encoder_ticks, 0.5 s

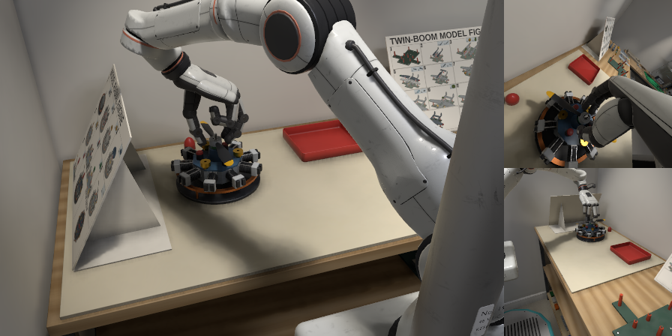R joints -27 45 61 -68 108 82, 702 184 136, -1 1 -100, 9 -100 -2, 40, tips 22 36 176, 34 97 178, 9 97 178, -14 58 87, -31 56 79. Torso joints 508. Base. Camera -248 370 628, 82 -24 -52, -29 -96 -2
1742,2564,2742,1277,3282,2976,40,22,36,176,34,97,178,9,97,178,-14,58,87,-31,56,79,508,0,0,2048

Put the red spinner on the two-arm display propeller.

1743,2557,2673,1243,3312,2883,40,22,35,176,34,97,178,9,97,178,-14,58,92,-30,56,83,508,0,0,2048
